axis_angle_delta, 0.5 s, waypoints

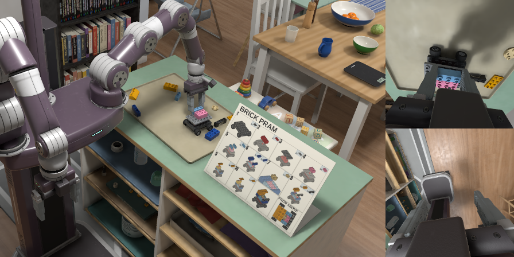R 348 -219 267, 0 0 -100, 0 -100 0, 94. L 82 607 89, 20 -3 -98, 11 99 -1, 46. Base. Camera 1178 -671 1283, -51 60 -61, 70 71 11

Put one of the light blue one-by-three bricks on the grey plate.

right position: 0.0 0.0 0.0
left position: 0.1 0.0 -0.9; rotation: -0.33 -0.88 0.34 0.1; gripper: 3.6
base: 0.0 0.0 0.0
